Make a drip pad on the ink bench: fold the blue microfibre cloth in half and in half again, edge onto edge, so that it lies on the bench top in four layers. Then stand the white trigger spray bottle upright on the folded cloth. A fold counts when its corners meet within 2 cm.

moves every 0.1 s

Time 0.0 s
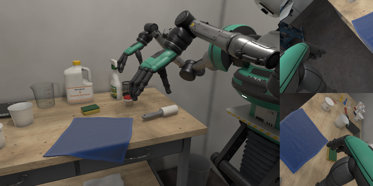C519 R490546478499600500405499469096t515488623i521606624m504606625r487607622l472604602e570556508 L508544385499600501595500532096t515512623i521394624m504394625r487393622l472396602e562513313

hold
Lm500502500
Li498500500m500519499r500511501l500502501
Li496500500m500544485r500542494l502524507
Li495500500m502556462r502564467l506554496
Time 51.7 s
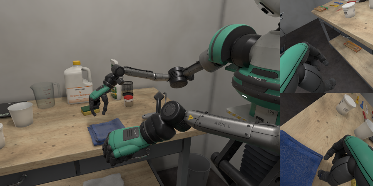C519 R450592451499600499408498462014t515526625i515567625m506543574r490540566l479539560e550561490 L483582358474592529596522514020t515478624i515429626m506456574r490460566l478461560e581532289

R496514496
R494522494
R493526494
R494527495
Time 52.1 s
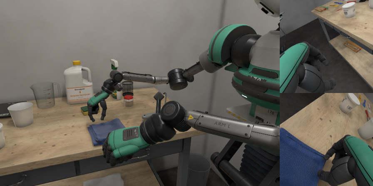C519 R448599449499600499408499462014t515526625i515567625m506543574r490540566l479539560e549563487 L483582358474592529596522514020t515478624i515429626m506456574r490460566l478461560e581532289

R496525496
R498518499
R500513499
R501507500
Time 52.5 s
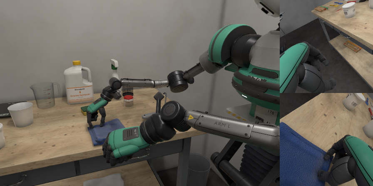C519 R446608448498600499408498462014t515526625i515566625m506543574r490540566l479539560e549565484 L483582358474592529596522514020t515478624i515429626m506456574r490460566l478461560e581532289

hold
hold
R500505500t501500500i500501501
Rt501505500i500499501
R502505500t500507500i500496501
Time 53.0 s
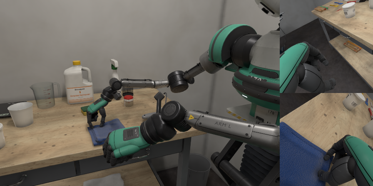C519 R446608448498600499408498462013t515526625i515566625m506543574r490540566l479539560e549566484 L483582358474592529596522514020t515478624i515429626m506456574r490460566l478461560e581532289

R503505501i500495500
R504505502t501506500i501493500
R504506502t501507499i501491499
R504506502t501507499i501491499
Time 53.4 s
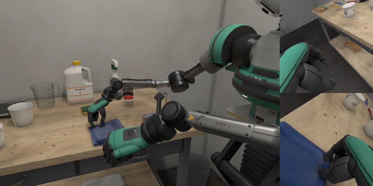C519 R447608448498600499408498462006t514532625i515563627m506543574r490540566l479539560e550566485 L483582358474592529596522514020t515478624i515429626m506456574r490460566l478461560e581532289

R504505502t501507500i501496499
R504505502t501510497i502487496r500500499l500500499
R504506502t504528488i506469486m500500497r500500497l500500498
R505506502t506542476i509455473l501500497
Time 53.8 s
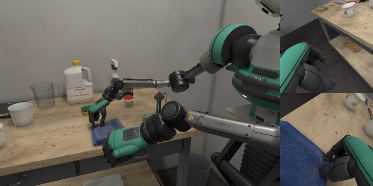C519 R448608449498600499408497462000t514536624i516559626m506543574r490540565l478539559e551566486 L483582358474592529596522514020t515478624i515429626m506456574r490460566l478461560e581532289

R505505502t508544472i511454469m500500497r500500497 L500500500
R504505502t508542474i510457470m500500497r500500497l501501497
Rm500500497r500500497
Rm500500497r500500497l501500498
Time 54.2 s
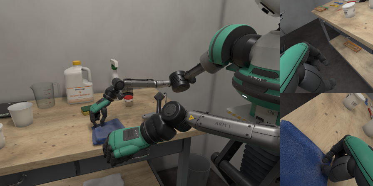C519 R449608449498600499408497462000t513540623i516557625m506544569r490540562l479540556e552566487 L483582358474592529596522514020t515478624i515429626m506456574r490460566l478461560e581532289

Rm500500497r500500497l500500498
Rm500500497l500500498
Rm500500497r500501497l500500498
Rm500500497l500501498
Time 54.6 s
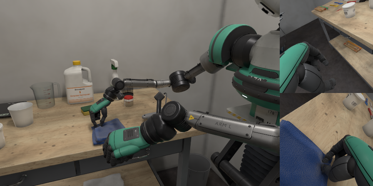C519 R449608449498600499408497462000t513540623i516557625m506544566r490540558l479540553e552566487 L483582358474592530596522514020t515478624i515429626m506456574r490460566l478461560e581532289

hold
Rm500501498r499501499
Rl500501499
R502505502r500501499
Rr500501499
Rr500502499
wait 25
R502500501
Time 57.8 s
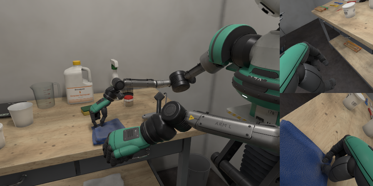C519 R449608449498600499408497462000t513540623i516557625m506545563r490543556l478542551e552566487 L483582358474592530596522514020t515478624i515429626m506456574r490460566l478461560e581532289

R501494501
R500488500
R499482500i510456470
R499482499
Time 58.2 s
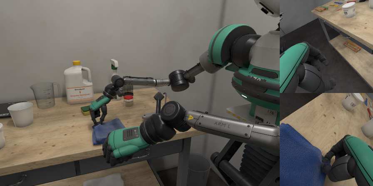C519 R449605449498600499408498462000t513541623i516557625m506545563r490543556l478542551e551565487 L483582358475592529596522514020t515478624i515429626m506456574r490460566l478461560e581532289

R499485499
R500492499
R500496500
hold
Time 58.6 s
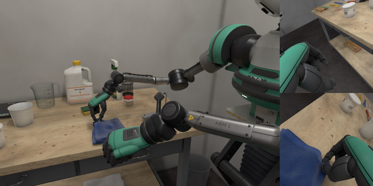C519 R449600449499600500408498462000t513541623i516557625m506545563r490543556l478542551e550564488 L483582358474592529596522514020t515478624i515429626m506456574r490460566l478461560e581532289

hold
R500503500
R500507500
R501511500
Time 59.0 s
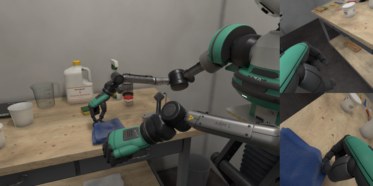C519 R449602449498600499408498462000t513541623i516557625m506545563r490543556l478542551e551564487 L483582358474592529596522514020t515478624i515429626m506456574r490460566l478461560e581532289

R501513500
R501514501
R501513501
R501510500
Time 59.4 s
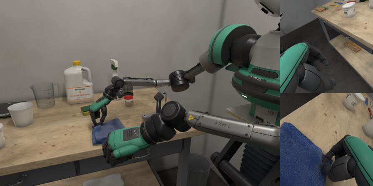C519 R449607449498600499408498462000t513541623i516557625m506545563r490543556l478542551e551565487 L483582358475592529596522514020t515478624i515429626m506456574r490460566l478461560e581532289

R501508500
R501505500
hold
hold
R499503500t508539476i510457471
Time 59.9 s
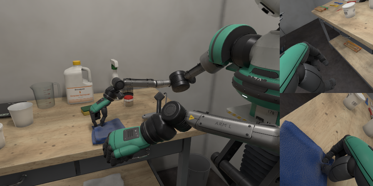C519 R449608449498600499408498462000t513541623i516557625m506545563r490543556l478542551e552566487 L483582358474592529596522514020t515478624i515429626m506456574r490460566l478461560e581532289

R498503499t506529485i507467481m500500502r500499502l500499501
R497503499t503505497i502490495m500497504r500499504l500499503
R497503499t501488501i499509500m500499509r500497507l501497506
R497503499t502485501i499513500r500498508l501498507 L499500500
